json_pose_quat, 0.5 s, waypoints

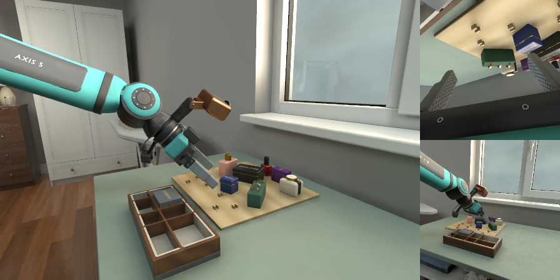R 813 51 97, 67 -12 -73, 17 99 0, 107. Camera 685 -451 297, 24 94 -23, 97 -26 -3
{"arm": {"position": [0.813, 0.051, 0.097], "rotation": [0.364, 0.079, 0.927, -0.033], "gripper": 0.107}}

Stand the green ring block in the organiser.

{"arm": {"position": [0.921, 0.044, 0.084], "rotation": [0.382, 0.267, 0.877, -0.117]}}
